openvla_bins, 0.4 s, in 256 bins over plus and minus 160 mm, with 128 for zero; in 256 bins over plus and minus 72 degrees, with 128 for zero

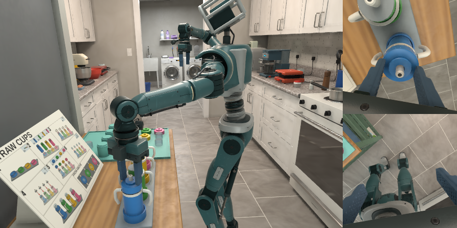R 85 -320 1500, 4 95 30, 39 -29 87, 110. L -118 185 688, 4 95 30, 86 12 -49, 46. Base. Camera 522, -3 -95 -30

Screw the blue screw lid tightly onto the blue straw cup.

128 128 128 128 128 128 255 128 126 127 124 47 103 106 128 128 128
